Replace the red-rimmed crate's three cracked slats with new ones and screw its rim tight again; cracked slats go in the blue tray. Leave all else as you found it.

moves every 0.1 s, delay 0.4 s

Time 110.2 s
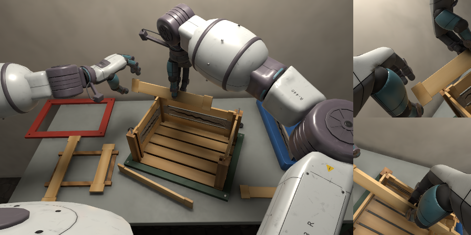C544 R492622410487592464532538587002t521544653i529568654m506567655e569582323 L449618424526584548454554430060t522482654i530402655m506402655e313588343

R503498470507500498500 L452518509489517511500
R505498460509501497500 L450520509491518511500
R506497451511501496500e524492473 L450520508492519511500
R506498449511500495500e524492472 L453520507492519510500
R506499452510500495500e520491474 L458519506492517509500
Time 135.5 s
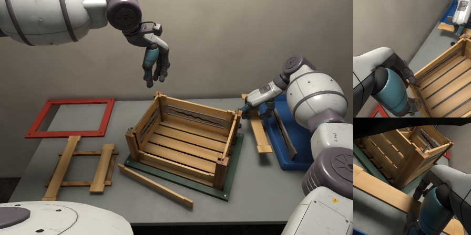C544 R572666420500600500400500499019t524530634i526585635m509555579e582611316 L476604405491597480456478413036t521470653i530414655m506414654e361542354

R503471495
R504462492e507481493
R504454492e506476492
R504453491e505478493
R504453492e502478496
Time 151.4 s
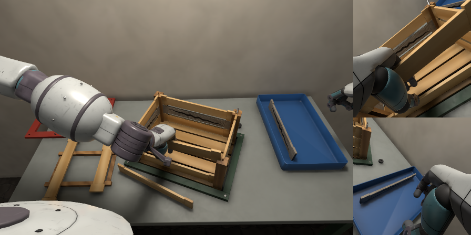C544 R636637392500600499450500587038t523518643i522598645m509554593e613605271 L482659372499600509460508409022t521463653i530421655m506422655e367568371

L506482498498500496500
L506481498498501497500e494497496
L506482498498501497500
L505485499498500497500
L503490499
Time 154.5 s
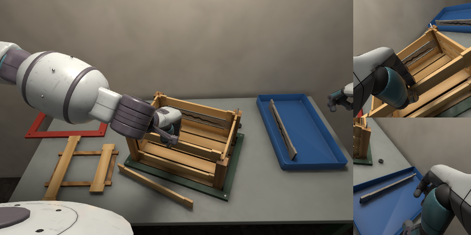C544 R636637393500600499450501587038t522518643i522598645m509554593e613605271 L489639369502600506460506408002t521454653i529432655m506432654e367557366

L499504500499500498500
L499505500499500498500
L499506501499500498500
L499508500e497510504
L499512500499500500500e499509505
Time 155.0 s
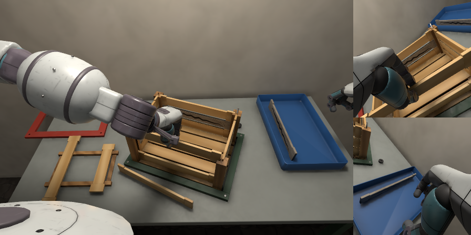C544 R637637392500600499450500587038t522518643i522598645m509554593e613605271 L489638369502600506460506408002t521454653i529432655m506432654e367557366

L499514501499500500500e501509505
L499514501
L499509500
L499504500
hold
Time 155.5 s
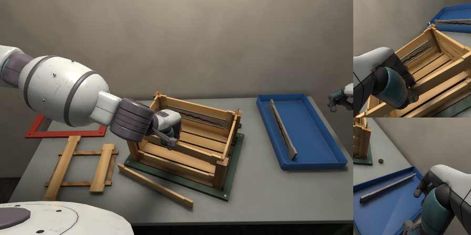C544 R637637392500600499450500587038t522518643i522598645m509554593e613605270 L489642369504600504460505408002t521454653i529431655m506432654e366561368

hold
L499504501499500499500
L499506501498500498500
L499507501498500497500
L499508501499500497500
L499511500499500498500
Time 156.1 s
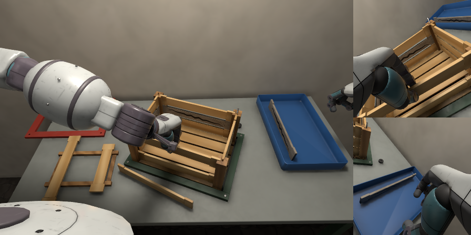C544 R637637392500600499450500587038t523518643i522598645m509554593e613605271 L489646369504600504460505408002t521454653i529431655m506432654e367563369

L500514500
L500516500
L500517500
L499516500
L500516500
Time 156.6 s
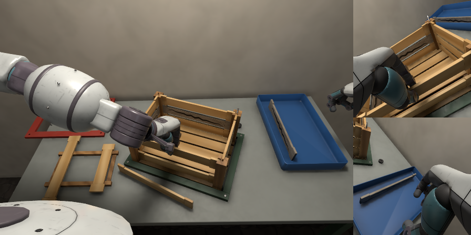C544 R636637393500600499450500587038t523518643i522598645m509554593e613605271 L489650370508600501460504408002t521454653i529431655m506432654e365566370

L500514500e500510505
L500511500e500509504
L499506500
hold
hold
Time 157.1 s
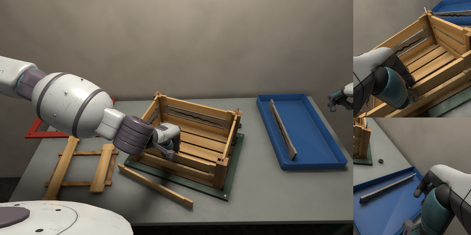C544 R636637393500600499450501587038t522518643i522598645m509554593e613605271 L488657370508600501460504408002t521454653i529431655m506432654e366570372

hold
hold
Rt500497503i500504504m500500505
Rt501488508i502514509m499502525
Rt499478509i504520509m498527550
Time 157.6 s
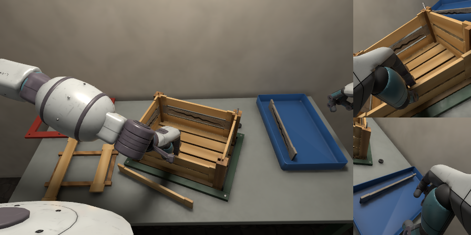C544 R636637392500600499450500587038t522518643i522598645m509554593e613605271 L488661370508600501460504408002t521454653i529431655m506432654e367573373

Rt498474506i506522505m497566554
Ri506513502m499564535
Rt501490499i504509499m500547511
Rt501496499m500522500
hold
hold
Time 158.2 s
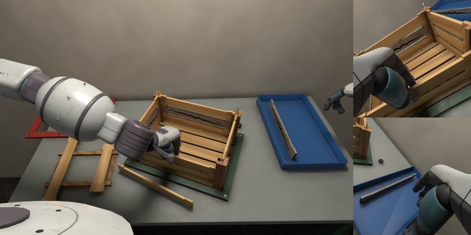C544 R636637392500600499450500587083t522496653i526621655m506579644e613605271 L488661370508600501460504408002t521454653i529431655m506432654e367573373

R494500498500501500500t500501501i500499501m500499500 Lt502477492i500516494m501507497
R486499496500502500500t500505501i500495501m500495500 L500502500t501490497i500507498m500503499
R473498493500505500500t499508502i500492501m500491500 Lt500501500i500499500m499500500
R461498490500507500500t499510501i500490500m500490500 L500501500m500499500
R452498487500508500500t500511501i500490500m500489500e510500467 L500496500i500499500
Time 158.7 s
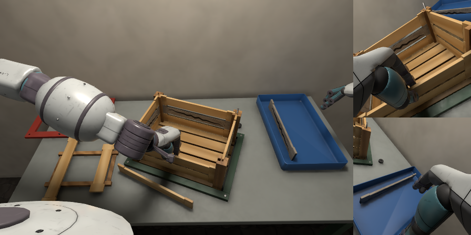C544 R636637392500600499450500587119t522486652i530629654m506630655e613605271 L488661370508600501460504408002t521454653i529431655m506432654e367573373

R448497486500509501500t500509500i500490500m500489500e509497470 L500488500t500500499i500499500m501499500
R447496485500509501500i500490500m500489500e507495474 L499477501t500502500i500498500m500498500
R447499485500509501500t500503498i500489500m500489500e505497480 L497471501499501500500t500505499i500493499m500493499
R446494486501509501500t500505499i500490500m500489500 L493462506500502500500t500509500i500490499m500490499
R445498485500509501500t500508500i500490500m500489500 L484464510500504500500t500510500i501489500m500489500e470490482
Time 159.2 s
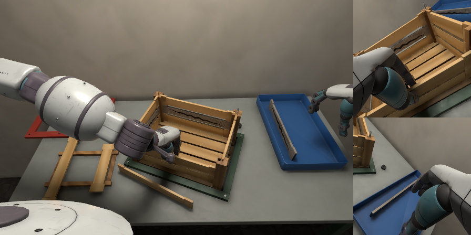C544 R621637389501600499459501591100t521496654i530616655m506618655e616606259 L488661370508600501460504408006t521456654i529430655m506430655e367572373

R446498485499510500500t500510500i500490500m500489500 L475463517500506500500t500510500i501490500m500490500e457496477
R446497486499510500500t500511500i500489500m500489500 L469463521500508500500t501505500i501494500e452501474
R446497487500509501500t500511500i500489500m500489500 L464466524500509501500m500497500e451508474
R447498486500509501500t500511500i500494500m500495500 L461472525500509501500
R447498486500509501500t500511500i500496500m500495500 L459479528500510501500
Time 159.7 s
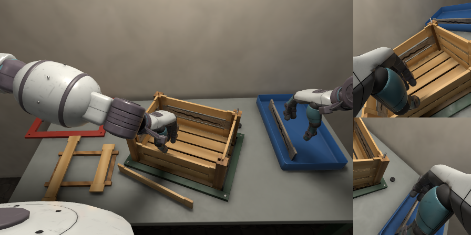C544 R590635381500600500477500597070t521508653i529599655m506599655e619604248 L484644373508600500456504410027t521466653i529418655m506419654e358566367

R446498486500509500500t500511500e496490514 L457485529500510501500
R446499486499509500500t500501499i500496499e495489517 L455491530500511501500e460526476
R446499486499509500500t500499500i500499500e493489522 L454495530500511501500e465528478
R447500486499510500500t500501500e491490527 L454499530500511501500
R447499487500510500500t500504500i500499500m500499500e490488530 L455500530501511501500
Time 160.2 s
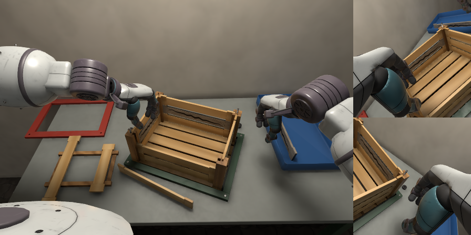C544 R562634375500600500494500600042t521525653i529587655m506587655e618601249 L465629386506600499442503419035t522469653i530414654m506415654e333570354

R447500486500509501500t501511499i500494499m500497499e486489535 L454501529501511501500
R446500486499509501500t500502500i501500500m500501500 L454501529501511501500
R446503486499509500500m500501500e480486543 L454501530500511501500
R447507486499509499500i500504500e476485546 L454504530500511502500
R448511486500509500500e472488547 L454507530501511502500
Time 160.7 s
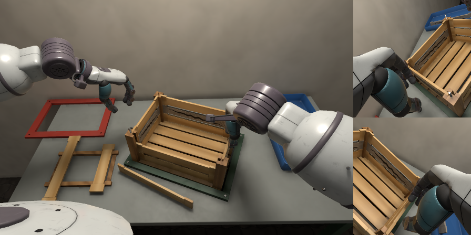C544 R534634368500600500512500599035t522529653i529585655m506585655e615596261 L441627402505600499427502432035t522469653i530414654m506415654e315583343

R449516486500509500500e468490549 L455509529501511501500
R451521487499509500500 L456512528501511501500
R453524488499508500500 L457514528501511502500
R455530488499508500500 L460518526500510502500
R457533488500507500500e459508547 L466518522500508501500e501501502
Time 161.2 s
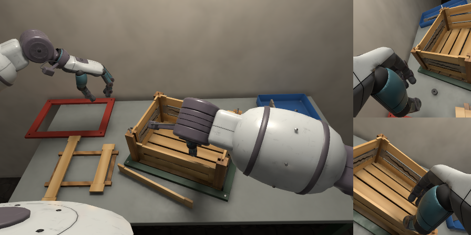C544 R506637362500600500528500596035t521530653i530586654m506585654e605589283 L417629418503600499414501448035t522469653i530414654m506415654e307592336

R459534489500507500500e457506543 L476515516500506501500e501506503
R462533489500507500500e456493537 L485508510501503501500e501506503
R472534491500505500500e464496528 L493504504e501502502
R483532494500503500500e476508519
R493527497e488516511
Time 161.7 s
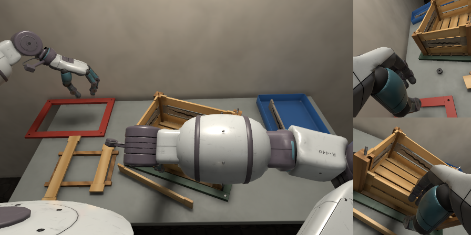C544 R484650357500600500541500591035t521530653i530586654m506585654e586590310 L399636431501600498407501463035t522469653i530414654m506415654e306595336

R498519499e496512505
R500510500
L500499500500501500500
hold
L500500500500500500500
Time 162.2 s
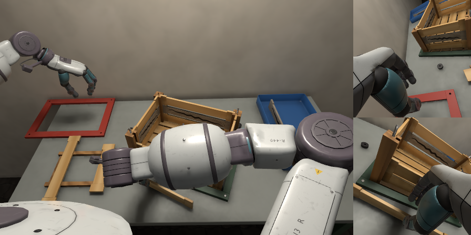C544 R471668353500600500548500588035t521530653i530586654m506585654e571592324 L395638433500600499406500466035t522469653i530414654m506415654e306596336

R501501500t500502500i500499500m500499500
R501505500t500505500i500496500m500495500
R500510499t500505500
R500516499t500505500i500496500m500495500
R500519500500499500500t500504500i500496500m500495500
R500518500t500503500i500496500m500495500e498509502
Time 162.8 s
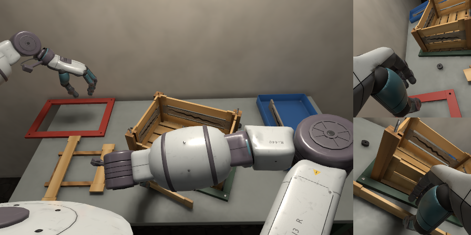C544 R471669353500600500548500588035t521530653i530586654m506585654e571594324 L395638433500600499406500466035t522469653i530414654m506415654e307596337

R500514499t500504500i500496500m500495500e496505502
R500507499t500504500i500496500m500495500e498503501
Rt500504500i500496500m500495500
Rt499504500i500496500m500495500
Rt499504500i500496500m500495500
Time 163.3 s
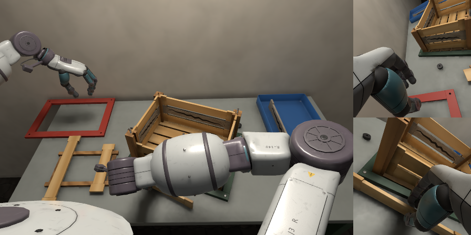C544 R471677353500600499547501588021t522537653i530579654m506577654e571599325 L395638434500600499406500466035t522469653i530414654m506415654e307596337

Rt500504500i500496500m500495500
Rt500502500i500496500m500499500
Rt500499500i500495500
Ri500495500
Ri500497500
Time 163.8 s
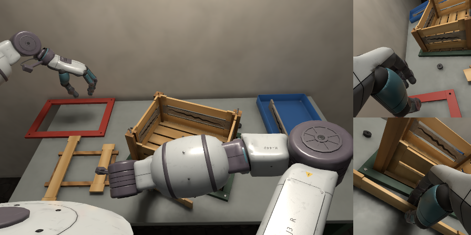C544 R471679353500600500547501588008t521543653i529573654m506570655e570600325 L395638433500600499406500466035t522469653i530414654m506415654e307596337

R500499500t501509498i500498499m500497499
R500494500t502516495i500495497m500495498
R500487501t502521493i500491495m500494497
R500476501t502518494i500489496m500494497
R499465500t501516495e502477495
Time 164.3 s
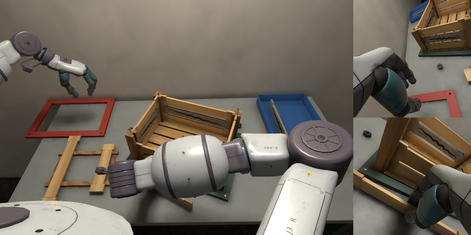C544 R471679353500600500547500588006t521541654i529568655m506569655e570600325 L395638433500600499406500466035t522469653i530414654m506415654e307596337

R499456500e501470494 Le499501499
R500450500e502468492 Le500503500
R501449500e503471490
R502445503e503469488
R505446506500499500500e506470485
